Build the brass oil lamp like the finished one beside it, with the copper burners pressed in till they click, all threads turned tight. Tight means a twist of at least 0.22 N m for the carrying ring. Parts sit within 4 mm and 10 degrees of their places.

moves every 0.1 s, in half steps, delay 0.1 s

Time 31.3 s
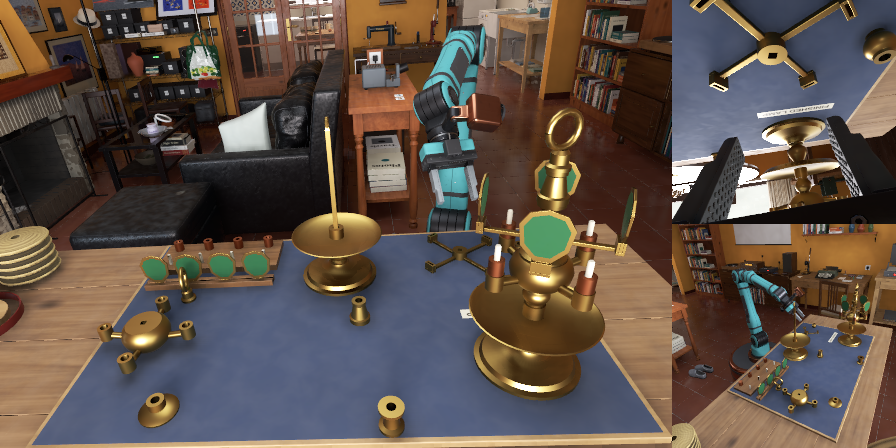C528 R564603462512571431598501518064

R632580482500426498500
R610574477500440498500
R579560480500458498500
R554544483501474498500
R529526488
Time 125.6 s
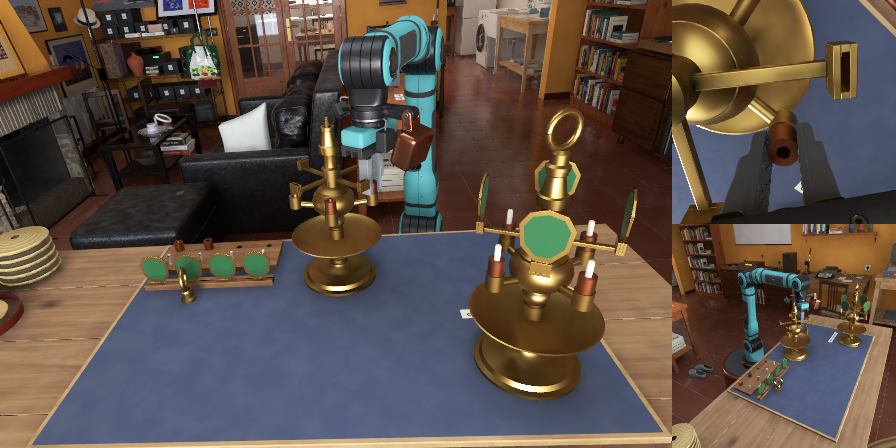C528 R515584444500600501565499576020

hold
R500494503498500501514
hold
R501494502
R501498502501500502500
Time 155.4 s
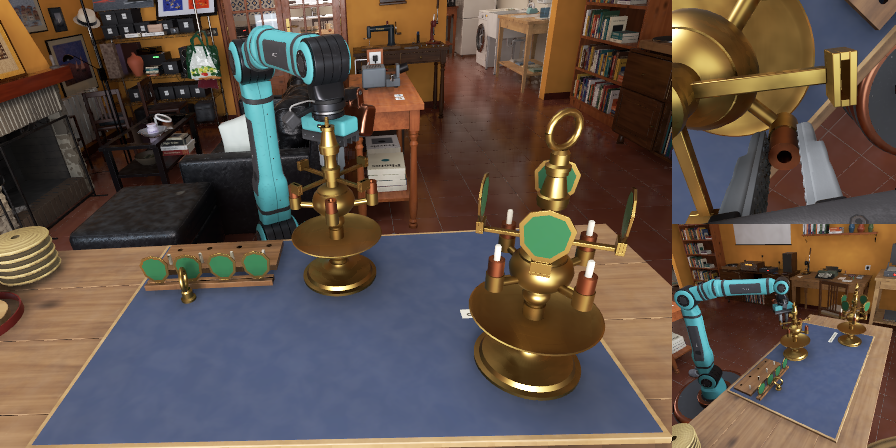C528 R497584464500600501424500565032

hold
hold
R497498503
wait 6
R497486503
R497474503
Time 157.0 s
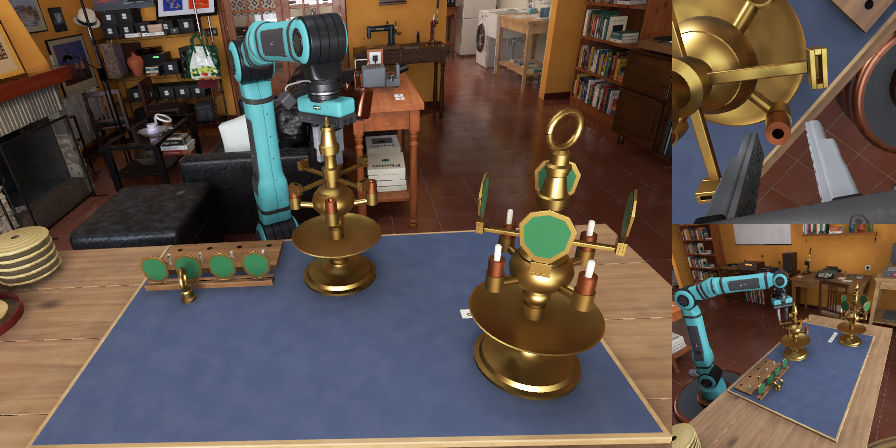C528 R495574465500600500424500565034

R391480567
R372520557502506499500
R364554541500508500500
R366586514498512501500
R374608492497516503500
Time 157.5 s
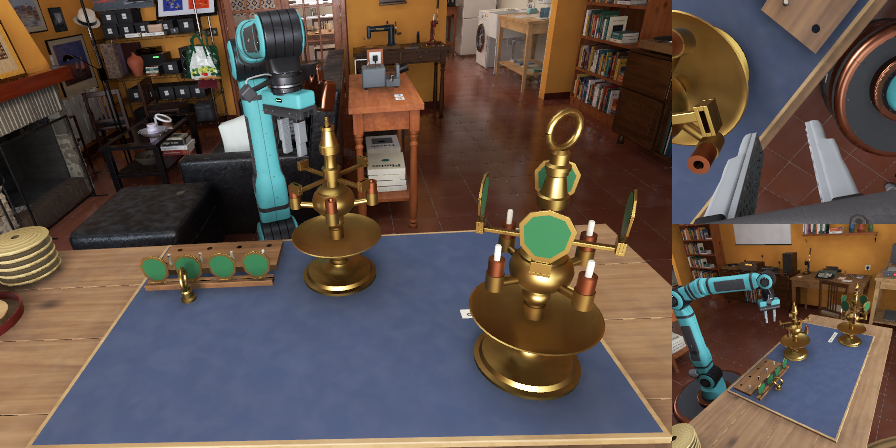C528 R474574474501600501426500567034

R392624469497518503500
R413634450497520503494
R439640436499520501500
R460642429500520503500
R475632438501516501500
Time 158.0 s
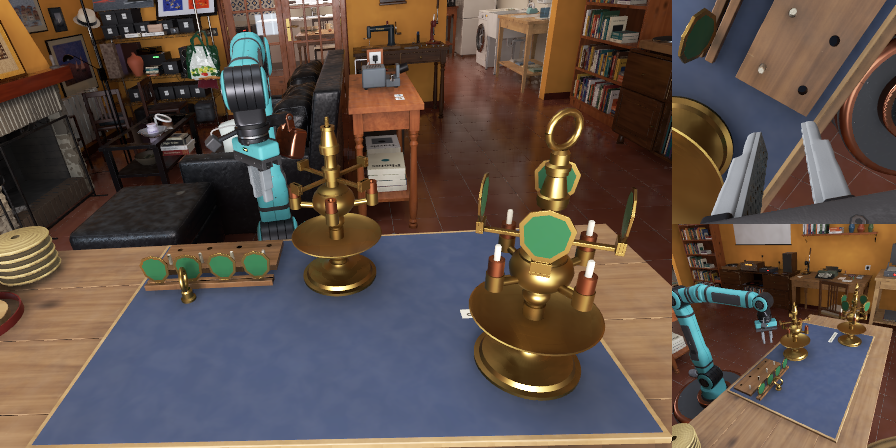C528 R457598467500600500434500575028

R486616451500512500500
R493588471
R496562486
hold
R498516499
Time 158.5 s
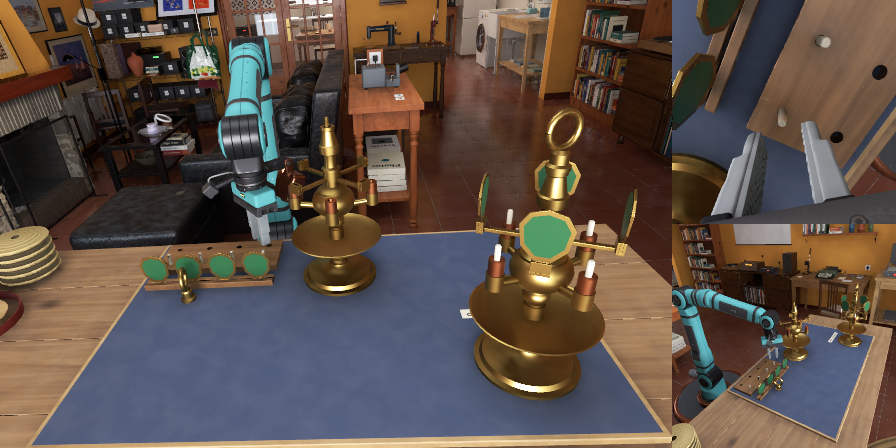C528 R454616459500600500439500579028

hold
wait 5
R502498501
hold
hold
R500508503
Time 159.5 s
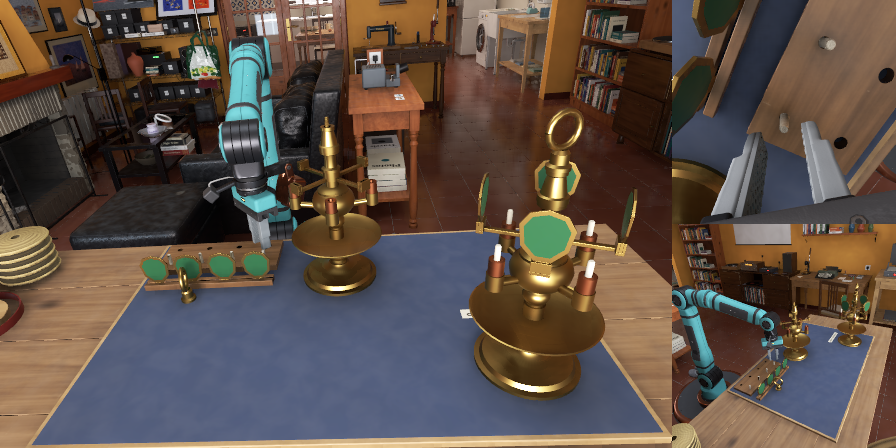C528 R454618459500600500439500579028

R499516502500502500500
R499530502
R499538502
R498538503
R498530503
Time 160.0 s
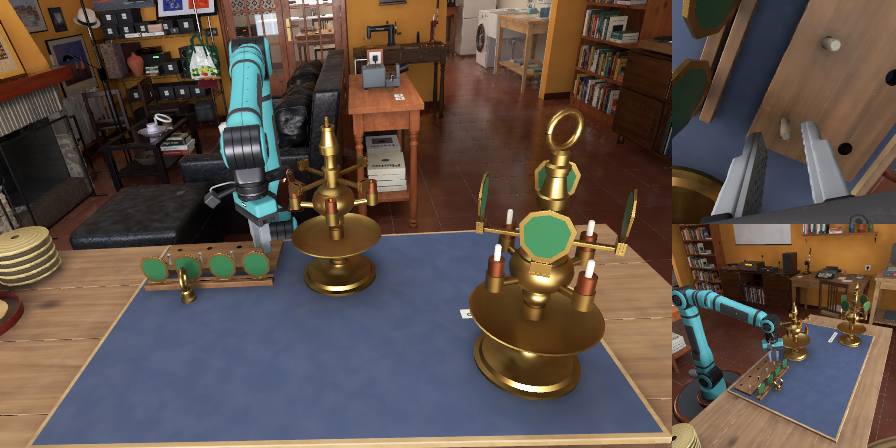C528 R454622459500600500440500580028

R499518502
hold
hold
R500500503499500502479
hold
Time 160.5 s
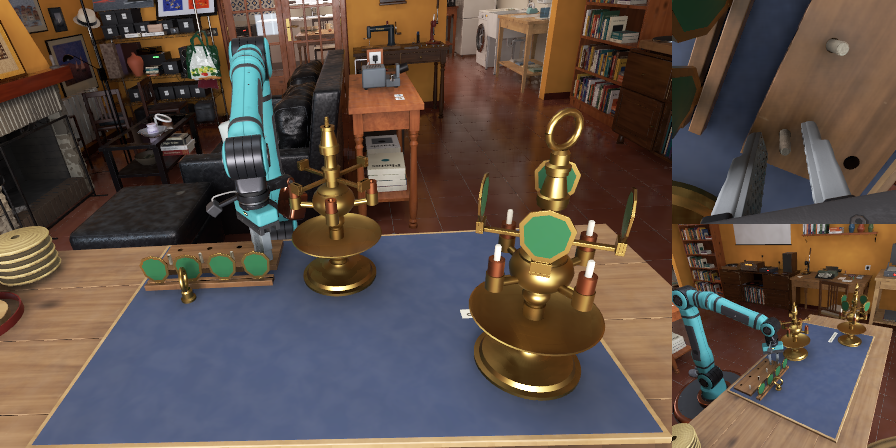C528 R454626459500600500440500580028

hold
R499496502500500500500
hold
hold
hold
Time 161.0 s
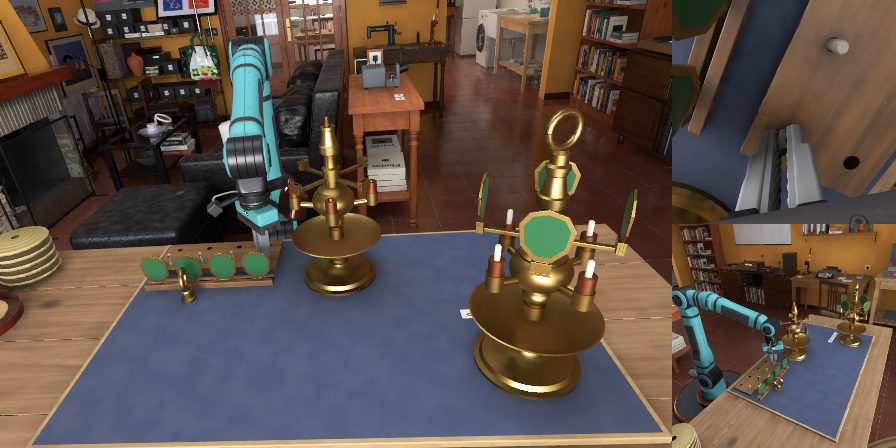C528 R454626459499600500440500580007

R499486502
R500474503
R499452504
R501432508
R504404521500504500500
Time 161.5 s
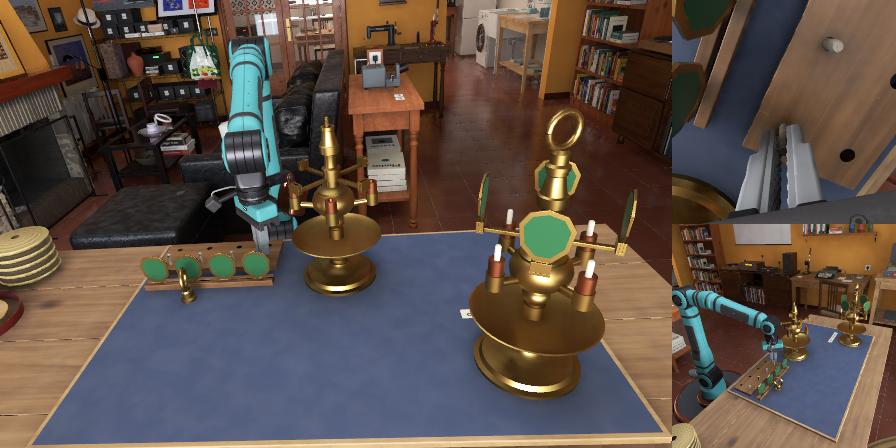C528 R454623459500600500440500580007

R511382538500508500500
R521368568500514500500
R533362594501520498500
R552360603501532498500
R572360594501542498500
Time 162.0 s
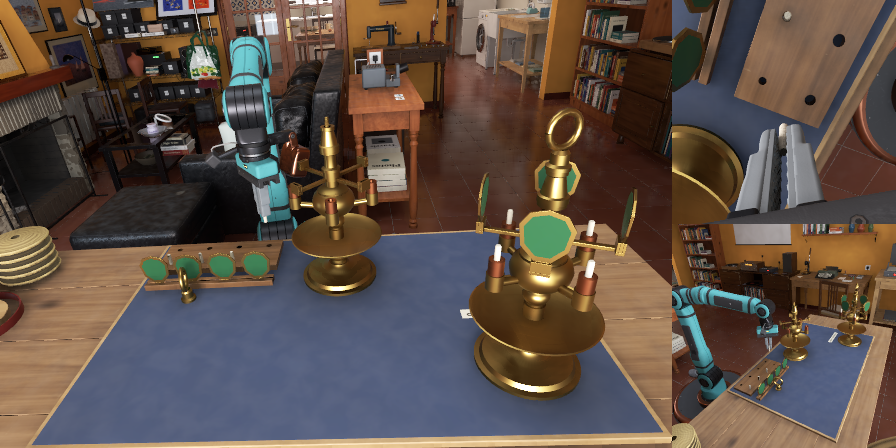C528 R458601468500600500446500584007

R594358565500554500500
R612360536500562500500
R625364506500568500500
R634372483500570500500
R639386459500572500500
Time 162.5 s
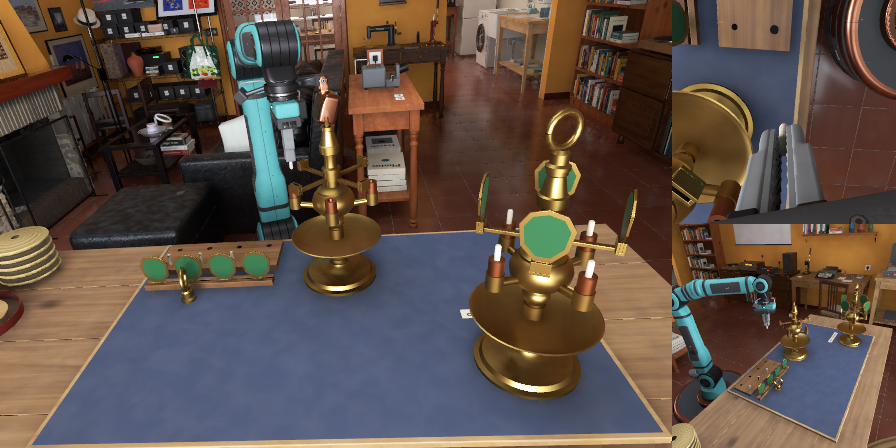C528 R476575478500600500479500598007

R643402435500570500500
R640432407500566498500
R634462384500558498500
R620496370500550498500
R606522365500540500500
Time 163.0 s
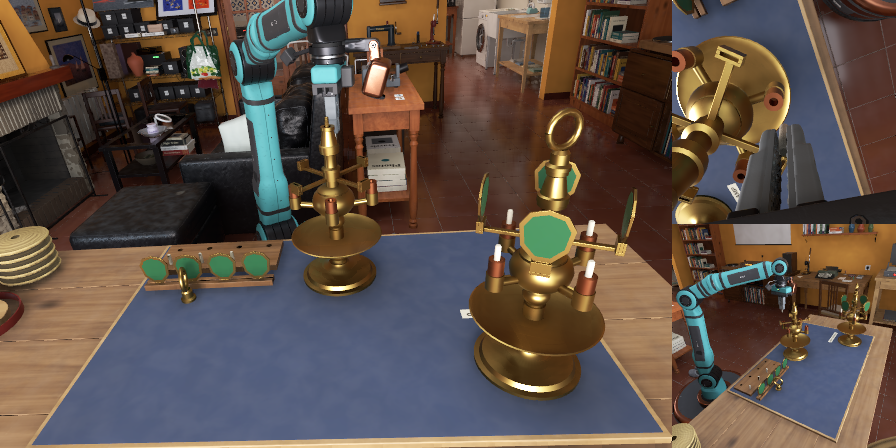C528 R501560464500600500521500598007

R583546385500530500500
R559558413500522500500
R533558448
R515550477
R505534491497502499500
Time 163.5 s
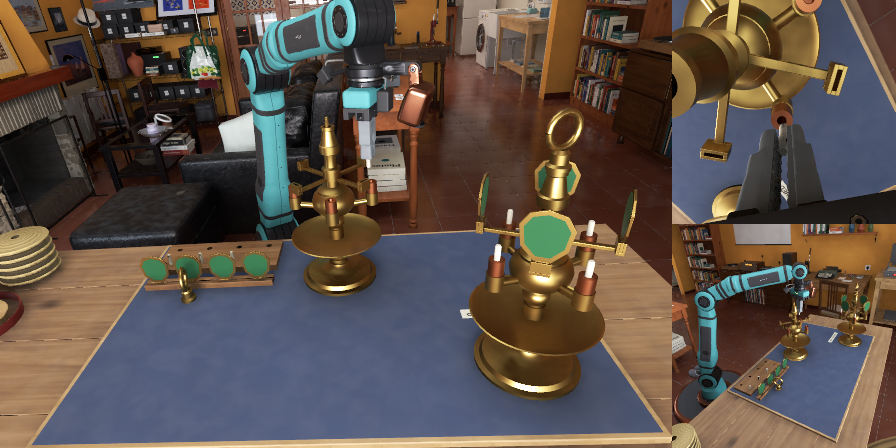C528 R514567446499600501537499593007

hold
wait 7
R497496503
hold
hold
R499502503
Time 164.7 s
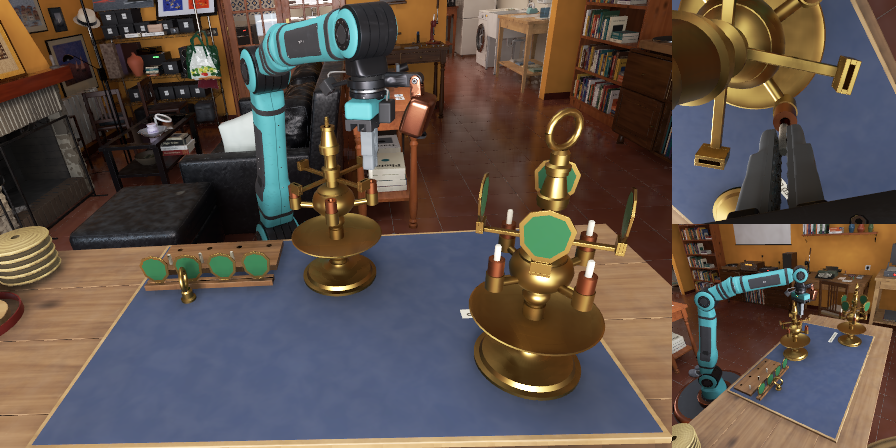C528 R515572444500600500538500593007

R500508504
R500512504
R498514505
R497516503
R499518503
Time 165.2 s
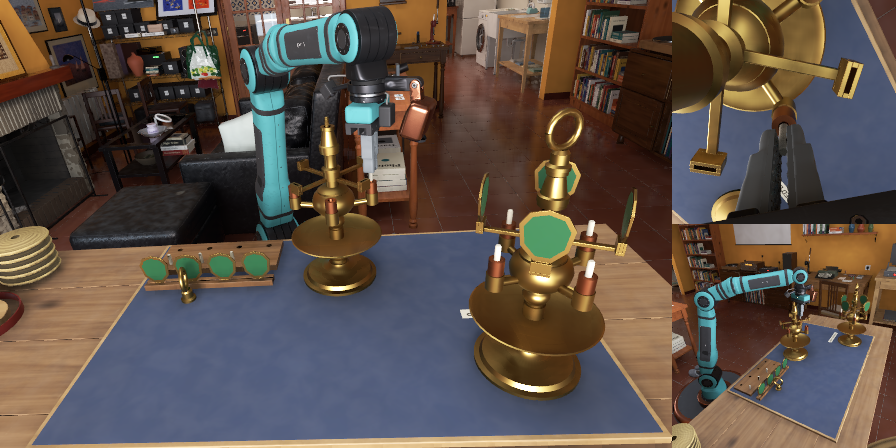C528 R515574445500600500538500593007

R499520503
R499520503
R499514503
hold
hold
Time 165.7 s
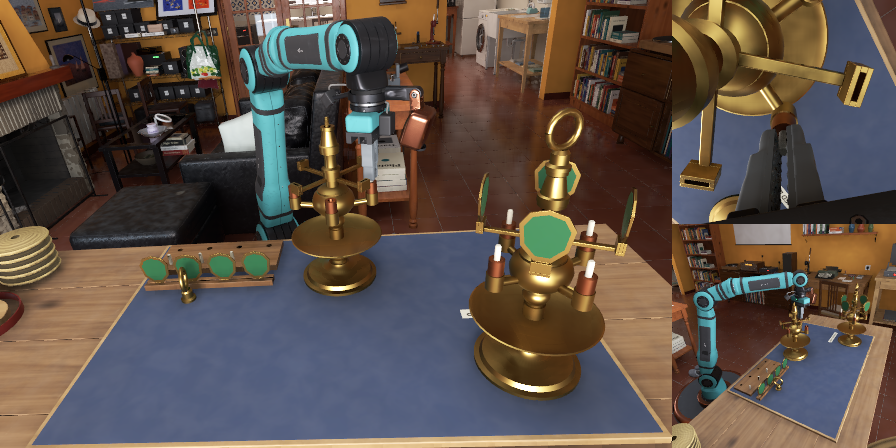C528 R515578445500600500538500593007

hold
hold
R499498503500500500513
hold
hold
hold
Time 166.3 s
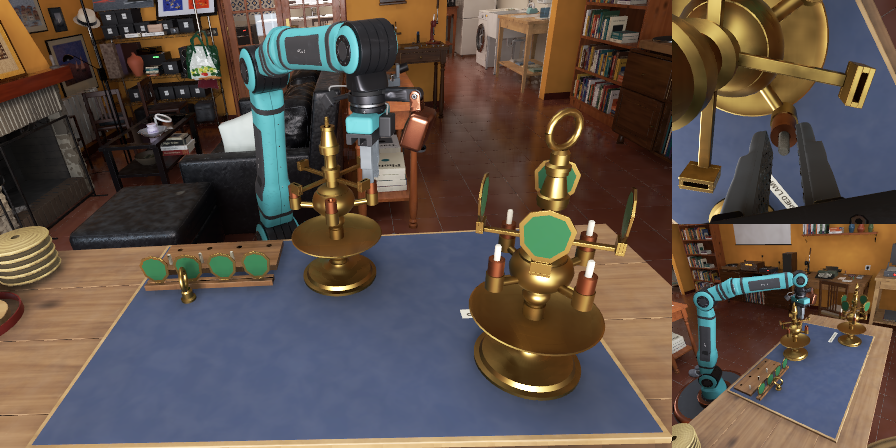C528 R515578445500600500538500593020

hold
hold
hold
hold
hold
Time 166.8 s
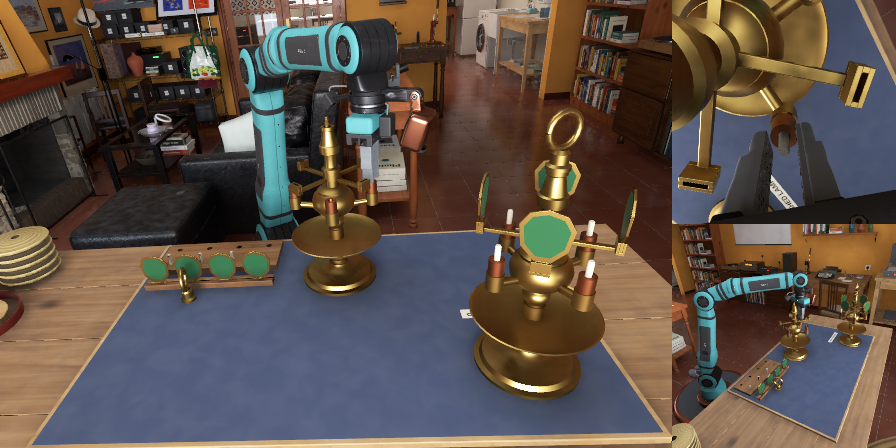C528 R515578445500600500538500593020

hold
hold
hold
R499486503
R497470503500500500508
R496442506
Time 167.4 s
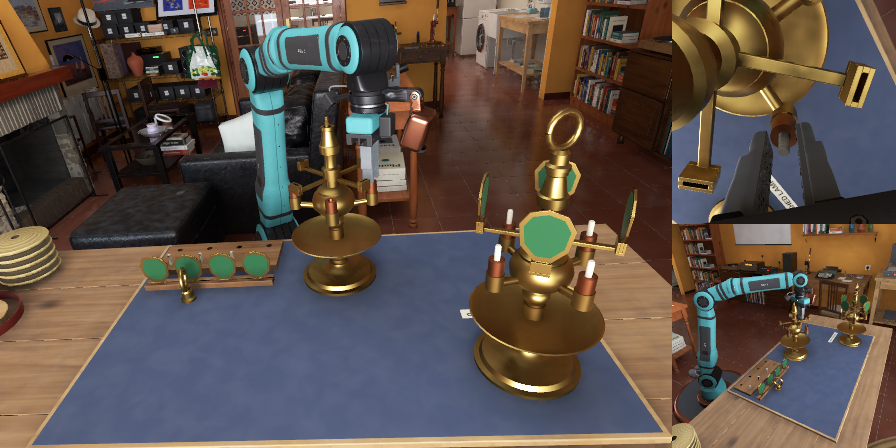C528 R515578445500600500538500593020

R494418511500498500500
R482404531500490500500
R467402557500482500500
R444420591500470500500
R423444620499460498500
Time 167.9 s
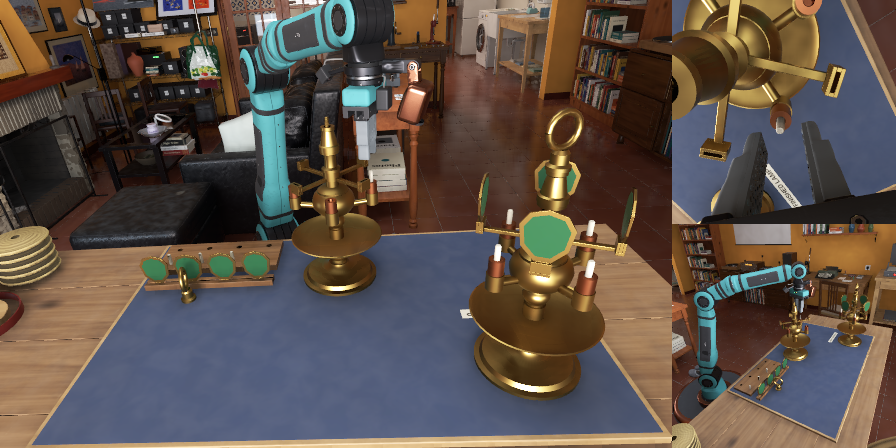C528 R513565447500600500535500594028

R400474632499456498500
R381500628499456498500
R360522605500462500500
R348536577500470500500
R336548548502480502500
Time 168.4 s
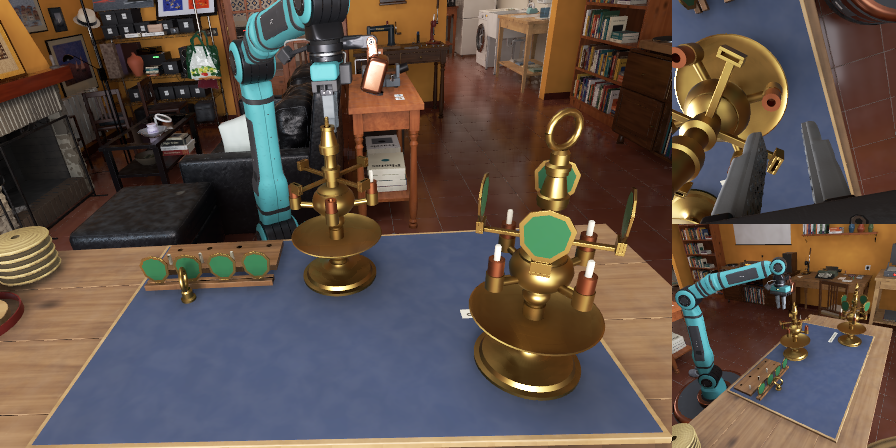C528 R495560469501600500509500600028

R331556523
R332566500500494502500
R336576484500496502500
R346588471
R356602458
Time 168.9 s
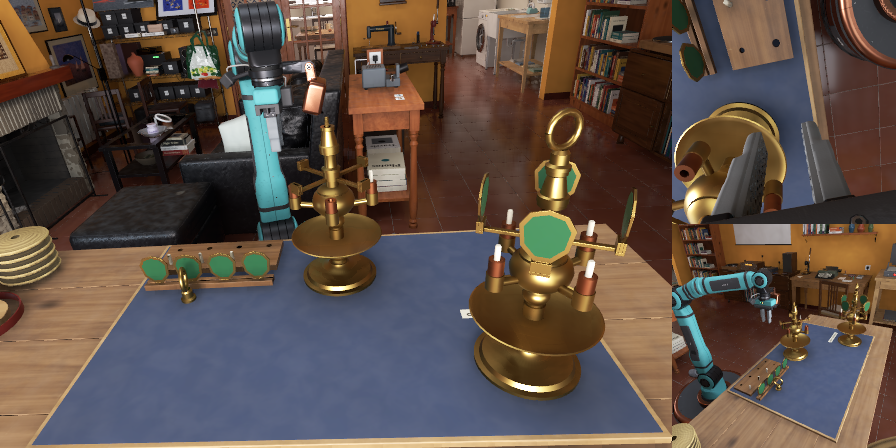C528 R465571474501600500500500600028

R374616447
R393630441
R415644443
R434654451
R456648466
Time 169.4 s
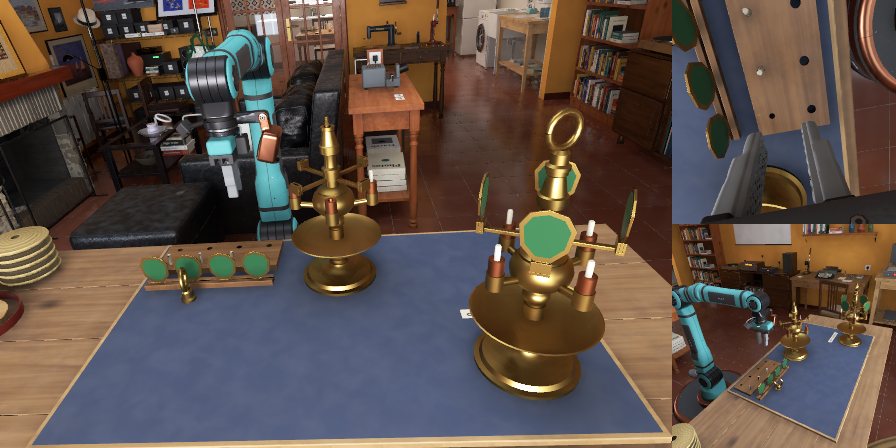C528 R442592464500600500499500600028

R472632478
R486602488
R494570496
R498540500
hold
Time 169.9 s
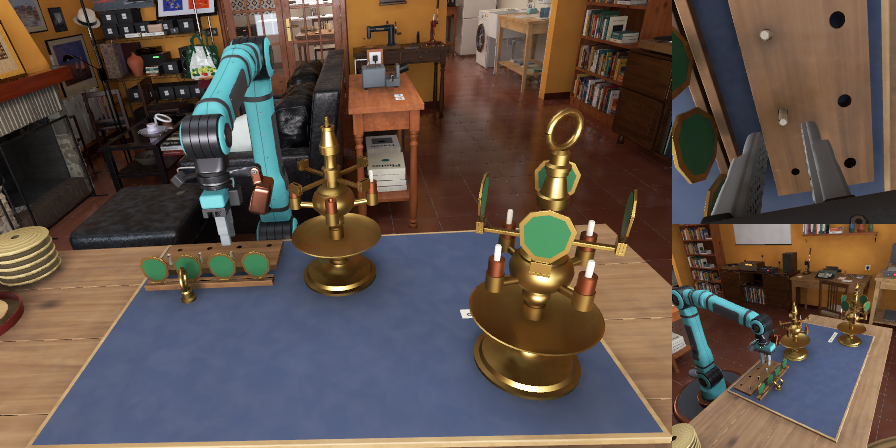C528 R436615460500600500499500600028

hold
hold
hold
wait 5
R500508502
R500518502500498500500
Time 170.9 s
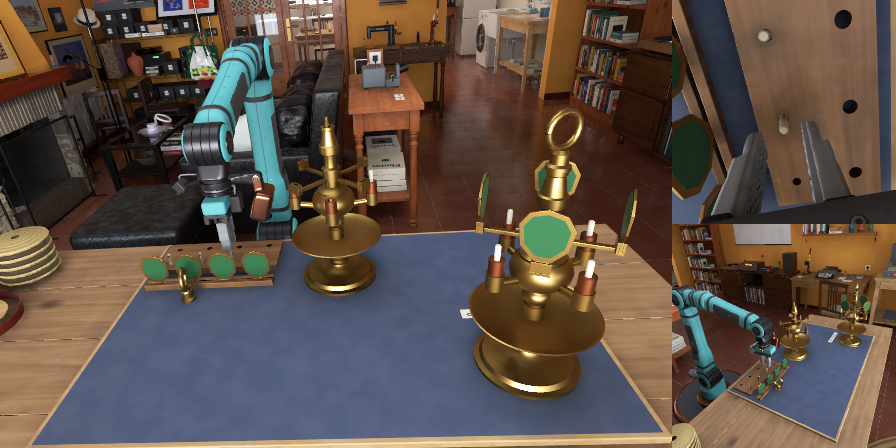C528 R436619459500600500499500600028

R500530502
R500538500
R500536502
R500530502
R500518502
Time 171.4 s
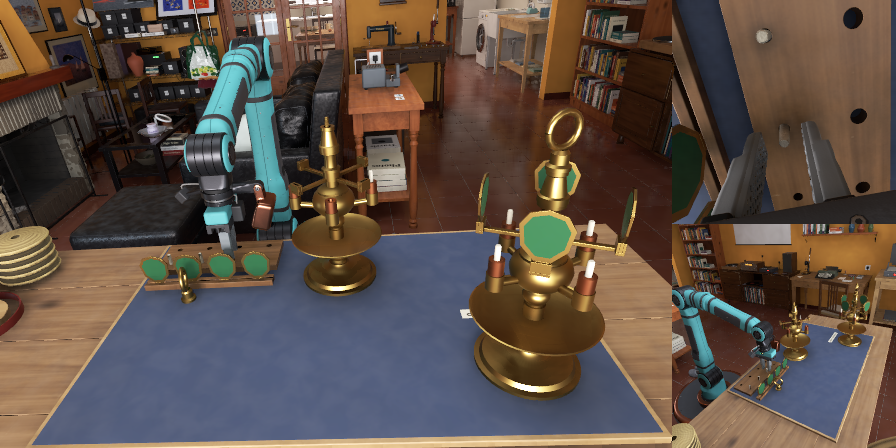C528 R436625459500600500499500600028

hold
R500502502
R500500502500500500479
hold
hold
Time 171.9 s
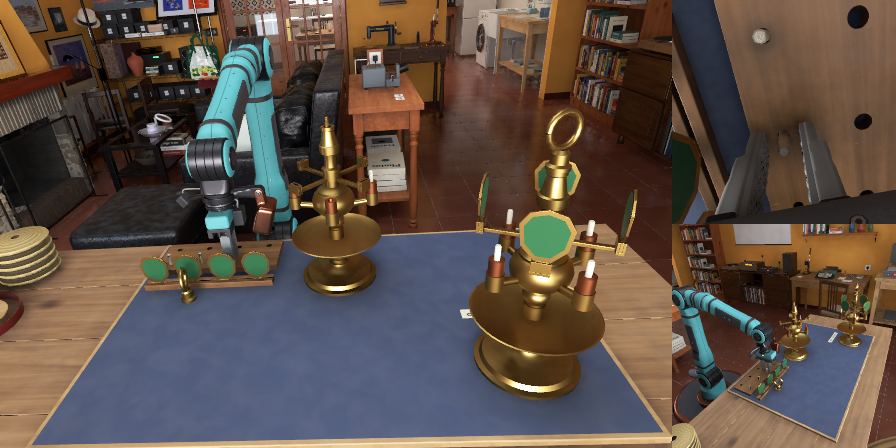C528 R436626459500600500499500600024

hold
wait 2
R500486502
R500472502
R500450502
R500430500
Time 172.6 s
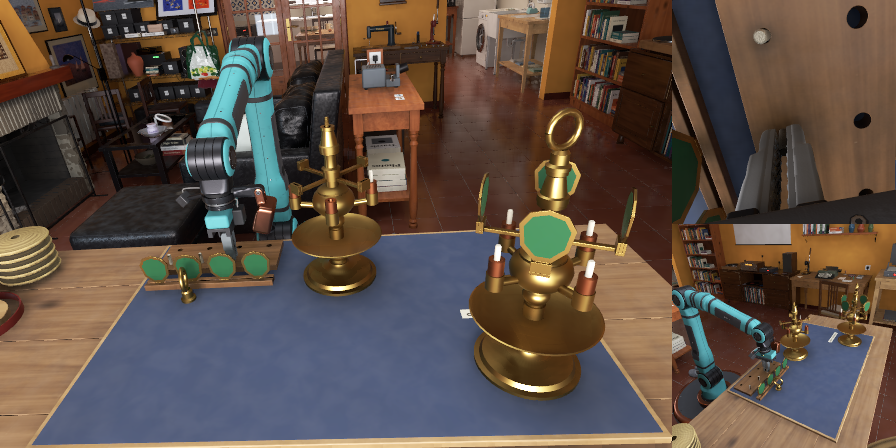C528 R436626459500600500499500600007

R504402494500506500500
R510376486500512500500
R522354470500524500500
R536340454500536500500
R556340442500548500500
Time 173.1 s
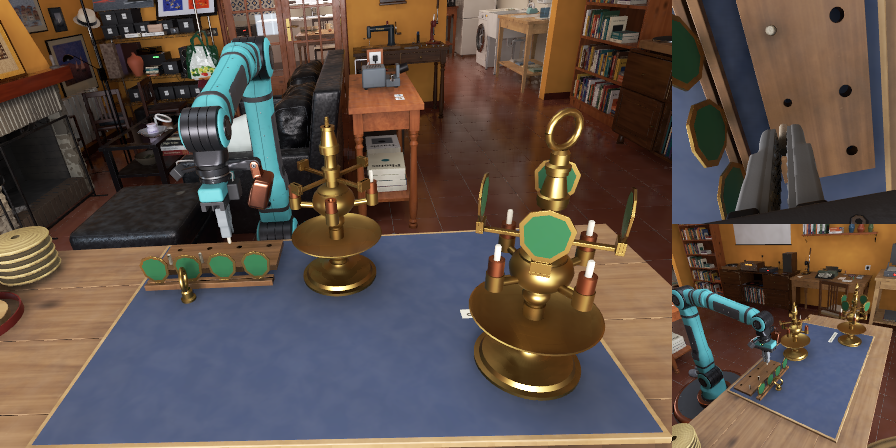C528 R437608458500600500503500600007

R575344436500554500500
R594350434498558500500
R609358434498558498500
R622368433498558499500
R634382435499558498500
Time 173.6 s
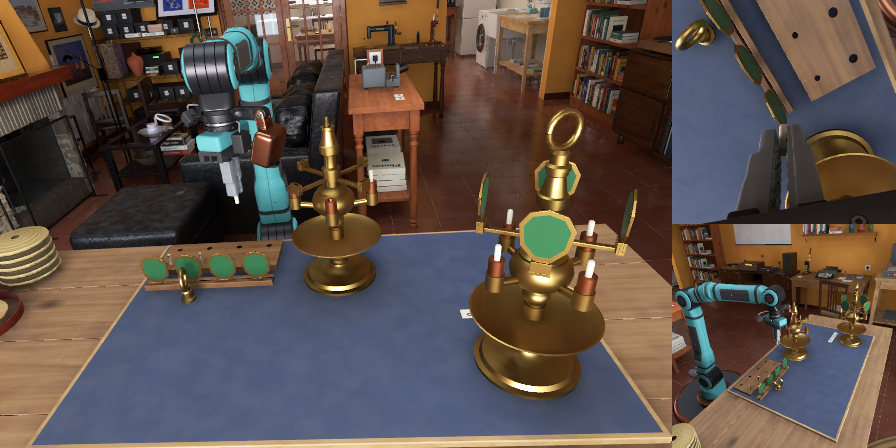C528 R451579446500600500535500594007

R647406432500554500500
R657434433500550500500
R664470436500544500500
R658502441500536500500
R633530453500528500500
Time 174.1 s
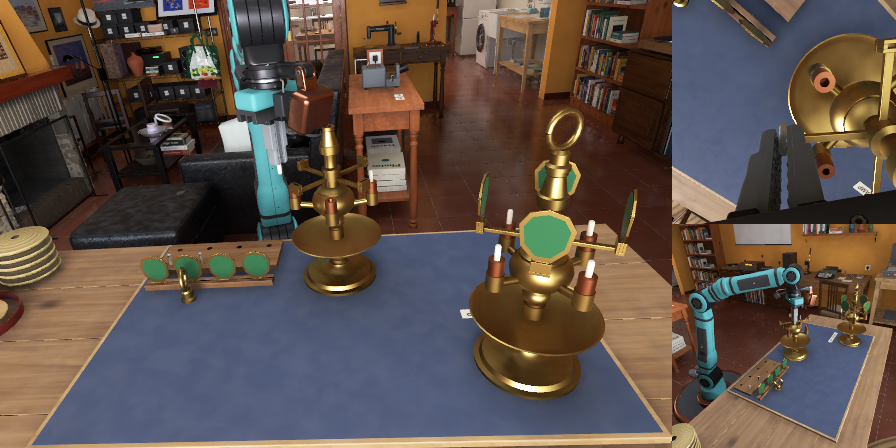C528 R477562433499600500564500576007

R599548465500520497500
R558552482
R530548492
R511532500
hold
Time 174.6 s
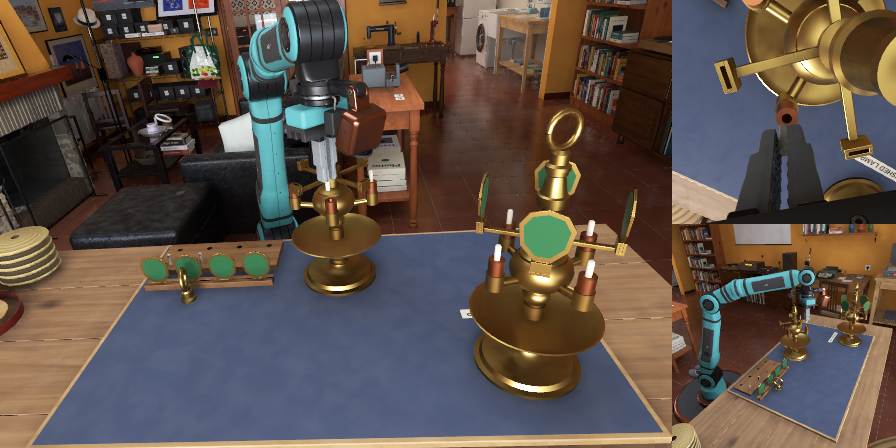C528 R495570426500600501574500567007

R500506503500500500500
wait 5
R497496503
hold
hold
R497500503
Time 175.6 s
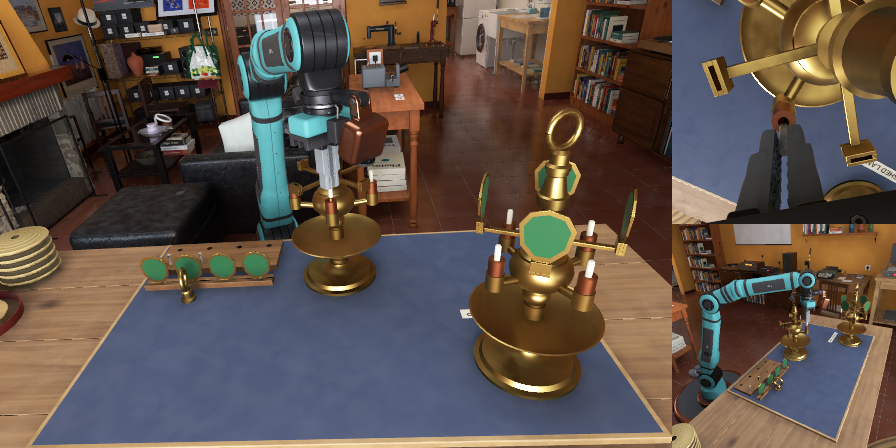C528 R496572426500600501574500567007

R497506506
R497510506
R497512506
R497514503
R499518501
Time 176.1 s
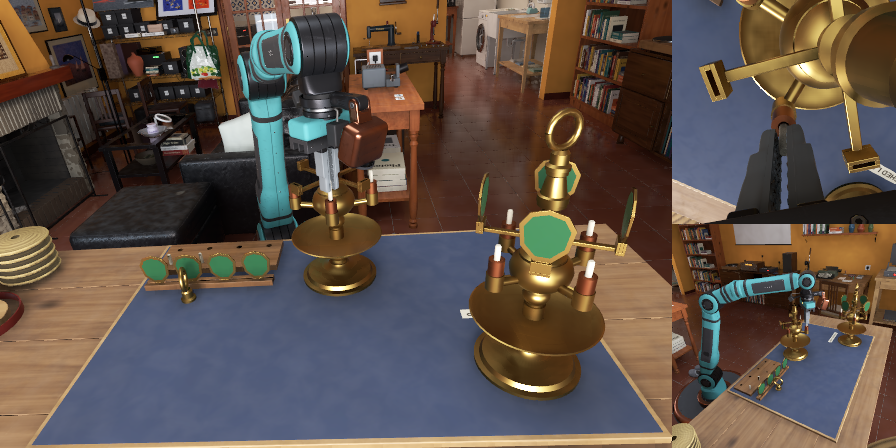C528 R496574426500600500574500567007

R499522501
R500520503
R499514504
hold
hold
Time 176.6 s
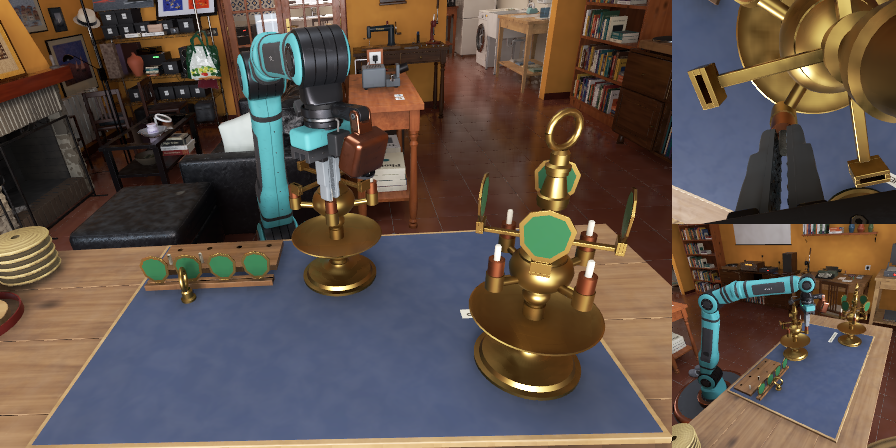C528 R496578426500600501574500567007

hold
R499498501
hold
R499498501500500500513
hold
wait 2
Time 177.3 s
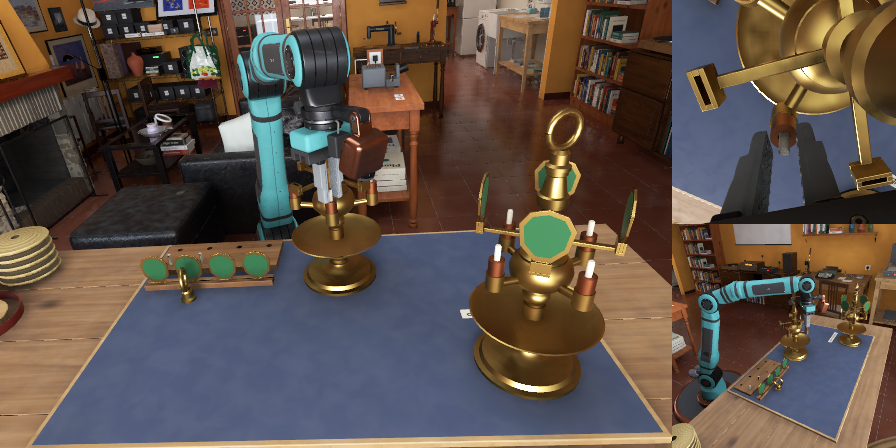C528 R496578426500600501574500567020

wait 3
R499484504
R497468503500500500508
R493442505500498500500
R482420505500494500500
R447410514499484499500
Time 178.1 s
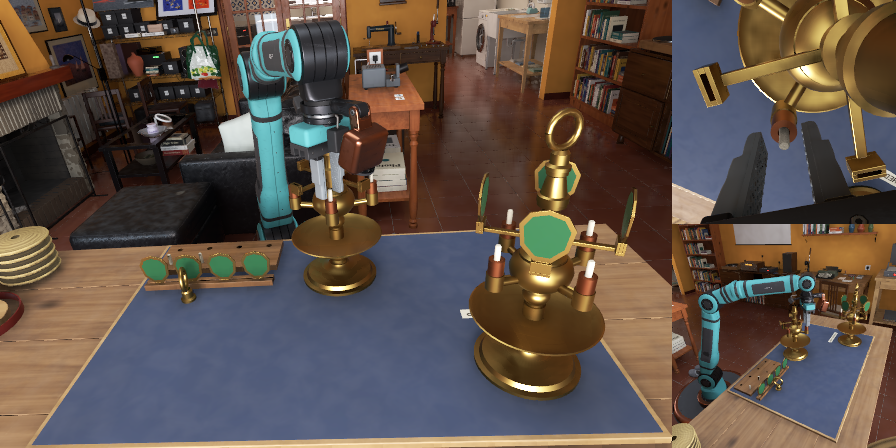C528 R496575426500600501574500567028

R409416522499472499500
R368442535499458499500
R343472545500446500500
R334512553500436500500
R336544562498430501500
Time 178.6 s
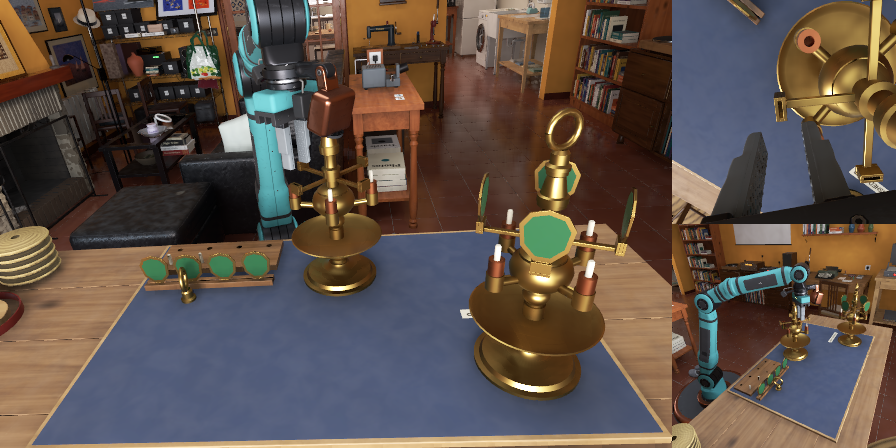C528 R480563430501600500561499579028

R344576569498424501500
R353596574499422503500
R362612575501424502500
R367618573501426502500
R373624572500434502500
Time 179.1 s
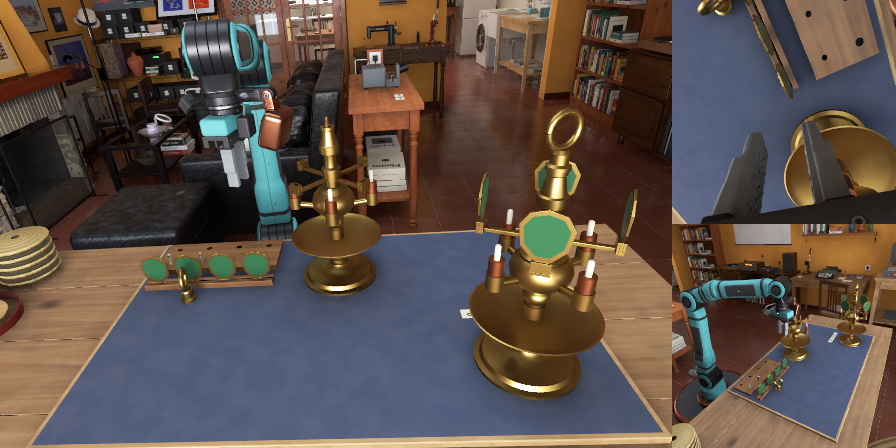C528 R451575442501600500518500598028

R375626571500440502500
R382632569500452502500
R388634565500464502500
R407630557500474500500
R428620545500484500500
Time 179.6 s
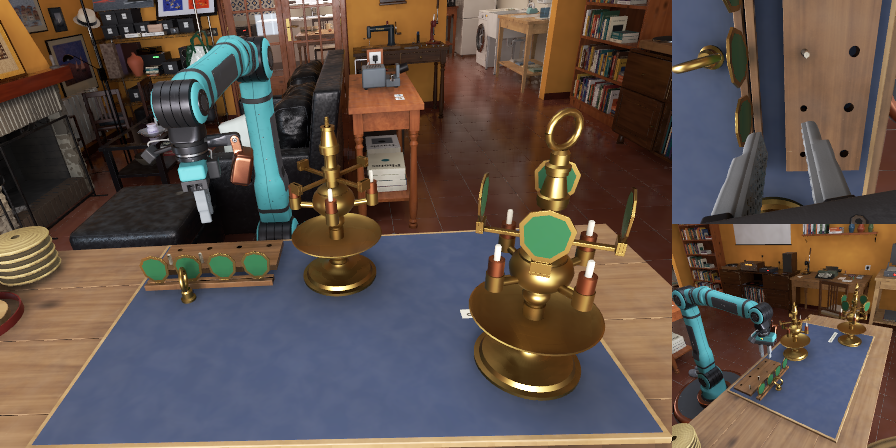C528 R430597453500600500483500598028

R454594530500490500500
R475570518
R487540509
hold
R499506502
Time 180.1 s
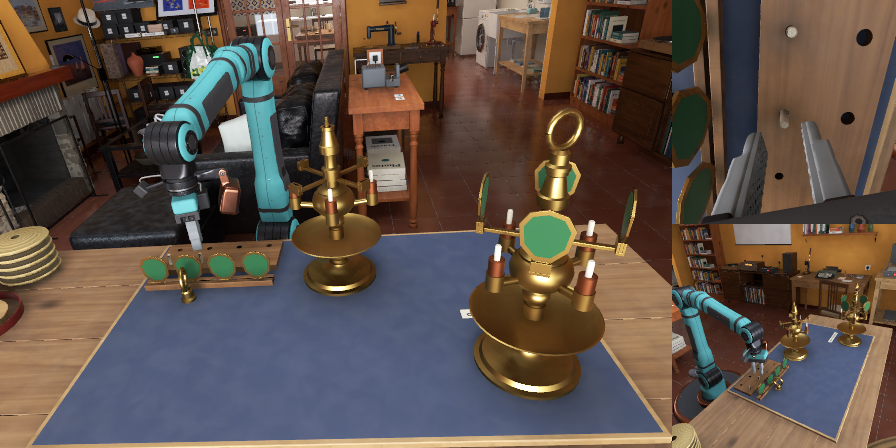C528 R418618460500600500473500596028

hold
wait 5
R502498501
hold
hold
R499506502
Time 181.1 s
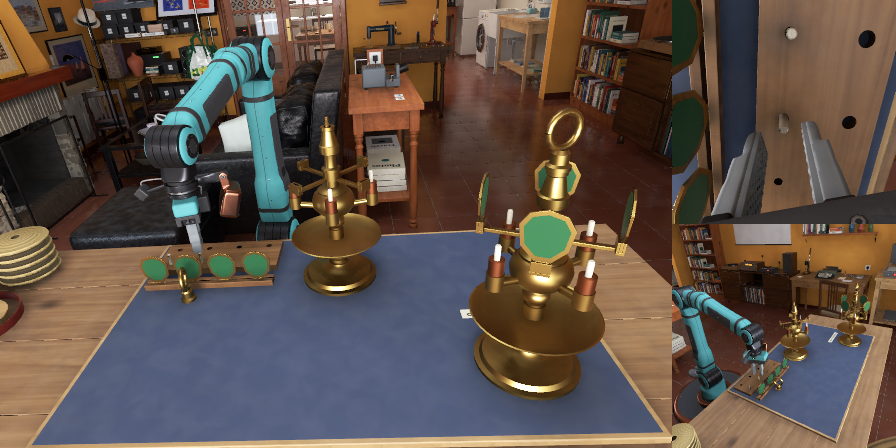C528 R418619460500600500473500596028

R499516502
R499530502499500502500
R500540500
R499538502
R499530502
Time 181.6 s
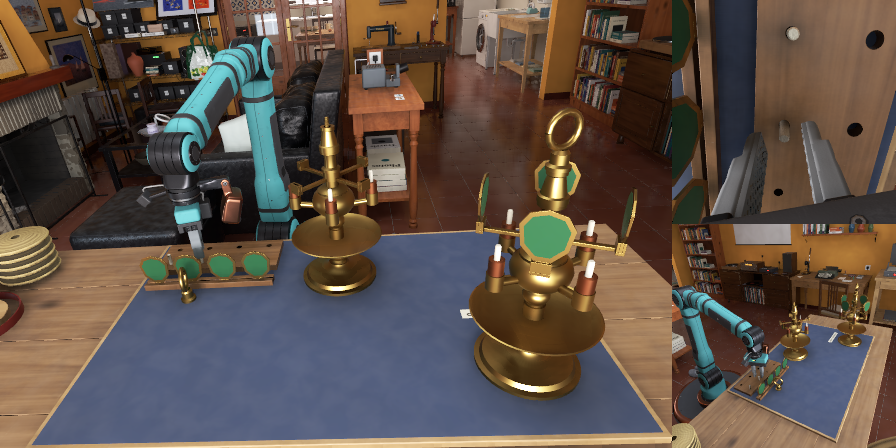C528 R418623460500600500473500596028

R499518502
hold
hold
R501498502500500500479
hold
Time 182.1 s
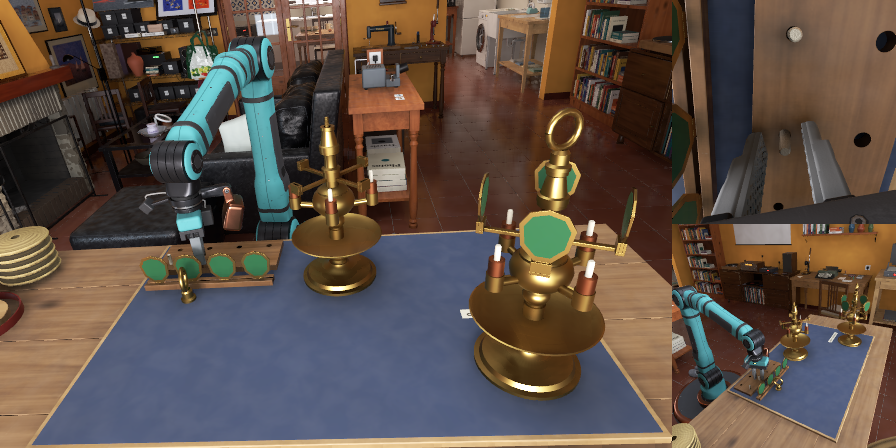C528 R418627460499600500473500596028

hold
R499498502
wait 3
R499488502
R499474502
R501454502
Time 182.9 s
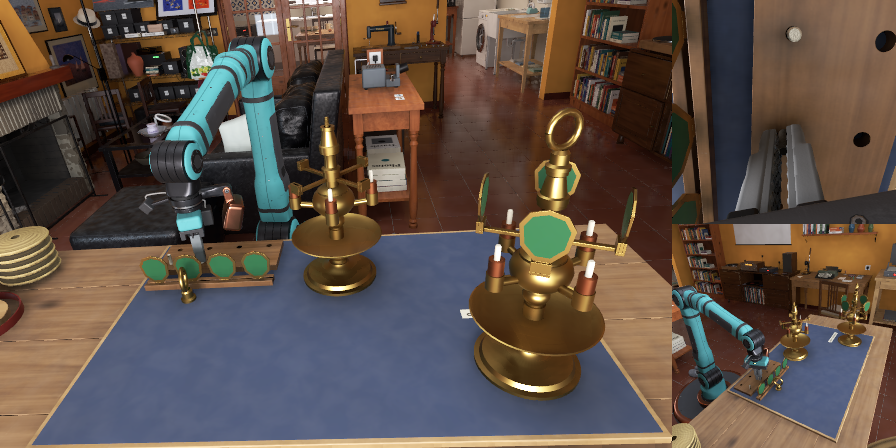C528 R418626460499600500473500596007

R506436502500498500500
R518414503500496500500
R534392505500492500500
R559374511500486500500
R583364514500480500500
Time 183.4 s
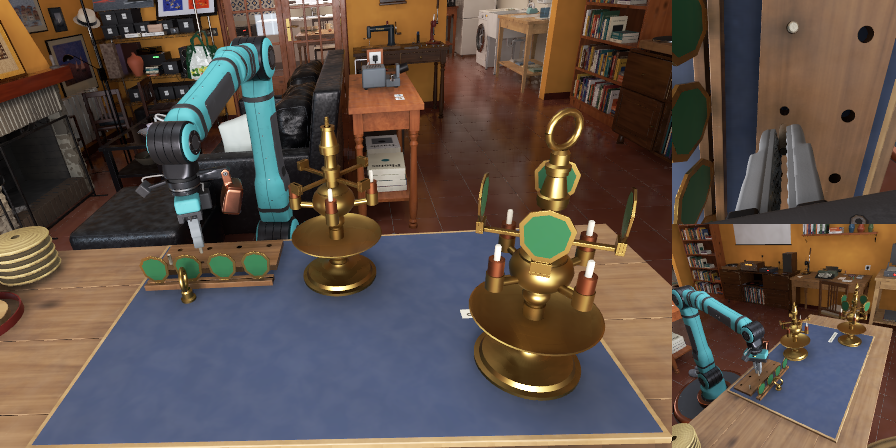C528 R420615460499600500472500596007

R606362517500476500500
R619366516500472500500
R629374515501470498500
R635380513501468498500
R643386511501468498500
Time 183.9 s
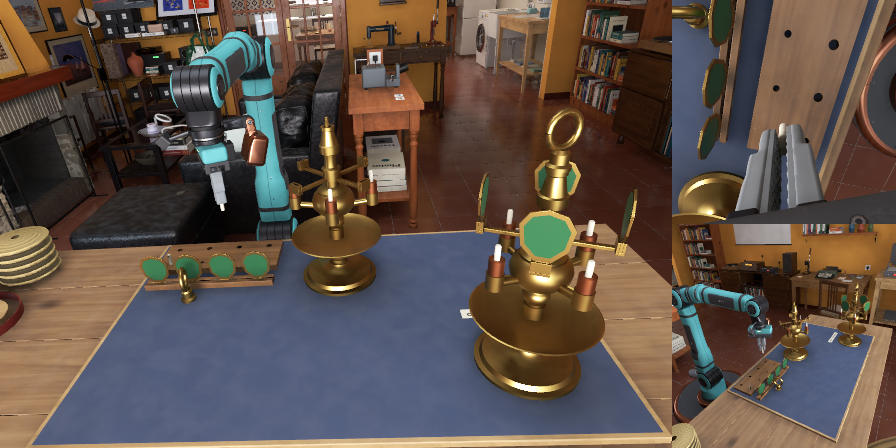C528 R438590462499600500458500591007

R647392511501468498500
R651396510500468500500
R655402510500466500500
R654414509500466500500
R655430506501468498500
